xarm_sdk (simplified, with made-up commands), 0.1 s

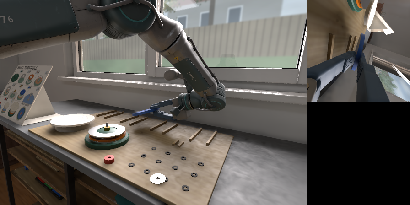R 645 -215 98, 27 91 -31, 8 30 95, 10. Camera 14 -411 251, 94 30 -19, 31 -95 3
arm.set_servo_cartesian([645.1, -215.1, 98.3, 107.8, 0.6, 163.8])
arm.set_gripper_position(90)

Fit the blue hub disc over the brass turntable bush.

arm.set_servo_cartesian([591.5, -196.1, 101.7, 105.8, 0.4, 161.7])
arm.set_gripper_position(3)
